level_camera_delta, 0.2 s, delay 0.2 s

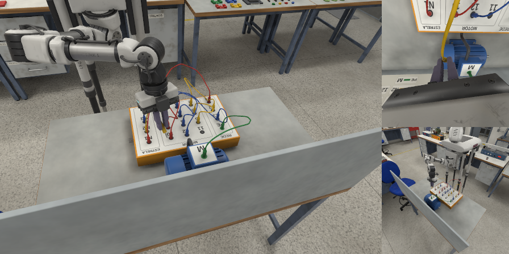R -62 514 471, 11 98 -15, 86 -2 51, 11. Base. Camera 746, 4 74 67, 100 -5 0

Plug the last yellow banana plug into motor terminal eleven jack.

R569495571530482521489 B500500500
